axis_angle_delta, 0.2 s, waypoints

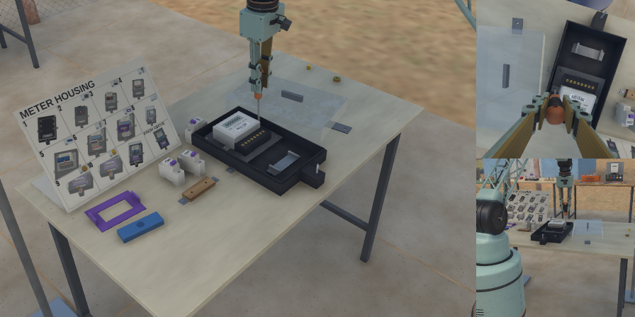R 934 -84 192, 0 0 -100, -14 99 0, 31. Camera 82 963 966, 52 -58 -62, -74 -67 0

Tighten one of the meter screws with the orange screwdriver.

position: -0.1 -0.1 0.1; rotation: 0.00 0.00 1.00 20.5; gripper: 2.2
